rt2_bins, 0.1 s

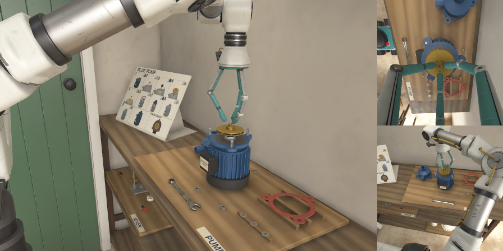R 629 -50 212, 0 0 -100, 86 -50 0, 21, tips 0 -17 198, 15 9 198, -14 8 198. Camera 176 -742 460, 40 86 -31, 91 -42 1

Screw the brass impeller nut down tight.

0 128 128 128 128 128 128 239 128 128 129 129 129 130 127 129 130
